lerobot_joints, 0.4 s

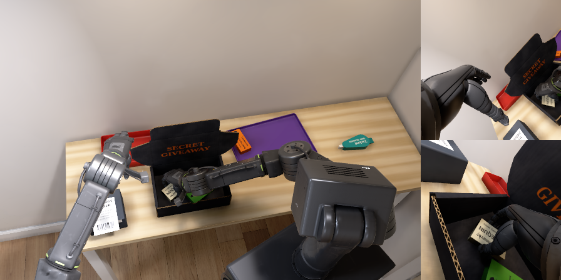R joints 54 15 -91 77 18 -52 77, 545 31 825, 3 9 -99, 98 19 5, 46, tips 12 8 105, 18 66 105, 3 67 105, -11 67 102, -23 61 92. L joints 65 55 -51 118 66 -67 25, 533 154 1164, 17 -12 -98, -82 53 -21, 81, tips 13 10 103, 18 -89 104, 3 -90 105, -11 -90 102, -24 -88 86. Torso joints 813. Base. Camera -7 291 2054, 45 -33 -83, -54 -84 4
{"right_j1.pos": 54.0, "right_j2.pos": 15.0, "right_j3.pos": -90.9, "right_j4.pos": 77.1, "right_j5.pos": 18.2, "right_j6.pos": -52.0, "right_j7.pos": 76.8, "right_grip.pos": 57, "right_thumb_x.pos": 12.3, "right_thumb_y.pos": 8.2, "right_thumb_z.pos": 104.6, "right_index_x.pos": 17.9, "right_index_y.pos": 66.4, "right_index_z.pos": 105.4, "right_middle_x.pos": 3.4, "right_middle_y.pos": 66.8, "right_middle_z.pos": 105.3, "right_ring_x.pos": -10.6, "right_ring_y.pos": 67.3, "right_ring_z.pos": 102.0, "right_little_x.pos": -23.0, "right_little_y.pos": 61.4, "right_little_z.pos": 92.0, "left_j1.pos": 65.1, "left_j2.pos": 54.5, "left_j3.pos": -50.9, "left_j4.pos": 117.8, "left_j5.pos": 65.5, "left_j6.pos": -67.4, "left_j7.pos": 24.5, "left_grip.pos": 100, "left_thumb_x.pos": 12.6, "left_thumb_y.pos": 10.3, "left_thumb_z.pos": 103.3, "left_index_x.pos": 17.7, "left_index_y.pos": -89.0, "left_index_z.pos": 104.3, "left_middle_x.pos": 3.3, "left_middle_y.pos": -89.5, "left_middle_z.pos": 105.2, "left_ring_x.pos": -10.5, "left_ring_y.pos": -90.1, "left_ring_z.pos": 102.1, "left_little_x.pos": -23.6, "left_little_y.pos": -87.9, "left_little_z.pos": 85.7, "t1.pos": 813.2, "forward.pos": 0.0, "left.pos": 0.0, "turn_left.pos": 0.0}

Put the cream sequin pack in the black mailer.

{"right_j1.pos": 57.4, "right_j2.pos": 17.8, "right_j3.pos": -89.0, "right_j4.pos": 85.1, "right_j5.pos": 21.9, "right_j6.pos": -58.0, "right_j7.pos": 75.1, "right_grip.pos": 65, "right_thumb_x.pos": 12.3, "right_thumb_y.pos": 4.7, "right_thumb_z.pos": 104.6, "right_index_x.pos": 17.9, "right_index_y.pos": 69.0, "right_index_z.pos": 105.5, "right_middle_x.pos": 3.2, "right_middle_y.pos": 70.8, "right_middle_z.pos": 105.4, "right_ring_x.pos": -10.6, "right_ring_y.pos": 70.5, "right_ring_z.pos": 102.1, "right_little_x.pos": -23.0, "right_little_y.pos": 64.5, "right_little_z.pos": 92.0, "left_j1.pos": 65.1, "left_j2.pos": 54.5, "left_j3.pos": -50.9, "left_j4.pos": 117.9, "left_j5.pos": 65.5, "left_j6.pos": -67.4, "left_j7.pos": 24.6, "left_grip.pos": 100, "left_thumb_x.pos": 12.6, "left_thumb_y.pos": 10.3, "left_thumb_z.pos": 103.3, "left_index_x.pos": 17.7, "left_index_y.pos": -89.0, "left_index_z.pos": 104.2, "left_middle_x.pos": 3.3, "left_middle_y.pos": -89.5, "left_middle_z.pos": 105.2, "left_ring_x.pos": -10.5, "left_ring_y.pos": -90.1, "left_ring_z.pos": 102.1, "left_little_x.pos": -23.6, "left_little_y.pos": -87.9, "left_little_z.pos": 85.7, "t1.pos": 813.3, "forward.pos": 0.0, "left.pos": -0.1, "turn_left.pos": 0.0}
